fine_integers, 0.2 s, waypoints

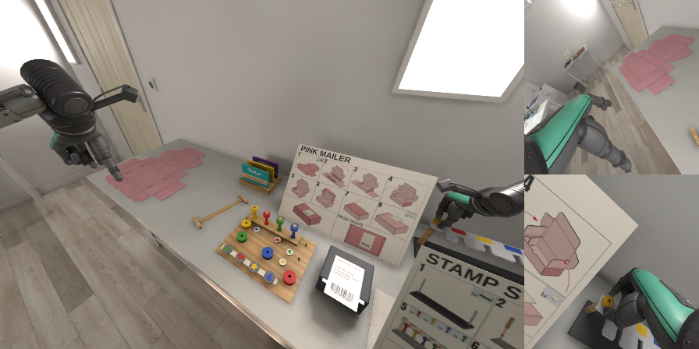R 560 -469 130, 1 1 -100, 94 -34 0, 8, tips 13 32 124, 15 65 125, 7 45 63, -10 42 56, -22 42 51. L 426 451 328, 1 0 -100, -42 -91 -1, 96, tips 15 12 123, 24 -106 124, 6 -107 125, -10 -40 66, -21 -39 59. Base. Head 9 31. Camera 120 13 570, 80 13 -58, 15 -99 -1
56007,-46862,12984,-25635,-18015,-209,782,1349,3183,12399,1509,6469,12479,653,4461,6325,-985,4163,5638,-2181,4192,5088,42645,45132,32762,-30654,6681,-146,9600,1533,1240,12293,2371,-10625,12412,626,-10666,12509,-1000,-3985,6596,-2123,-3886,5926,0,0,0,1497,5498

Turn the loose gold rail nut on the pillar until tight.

56154,-46877,13076,-28625,-12803,-228,0,1717,4678,11926,1680,5233,12123,652,4467,6316,-1064,4345,5559,-2149,4195,5067,42677,45165,32746,-30659,6682,-149,9600,1617,1231,12283,2376,-10622,12417,547,-10627,12502,-1004,-3990,6611,-2095,-3888,5925,2,3,2,1485,5496
